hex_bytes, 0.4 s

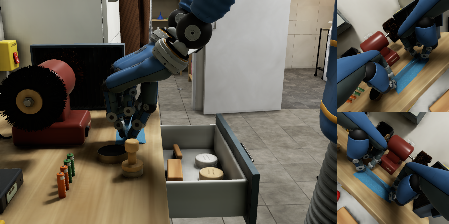R -115 328 1085, -10 99 -3, -95 -10 -29, 0, tips 28 62 196, 31 88 199, 11 72 101, -19 69 90. L -105 328 916, -11 99 2, 98 11 -19, 0, tips 27 -63 196, 30 -88 198, 11 -72 101, -19 -69 90. Camera 1241, 0 29 96, 100 0 0

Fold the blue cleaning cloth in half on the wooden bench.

7EC84B804800800800FFF7F47818267E78828278017FD8448077EC8647E87BB80A800800800FFF7F187C81F7E778082780080884E80782D87D
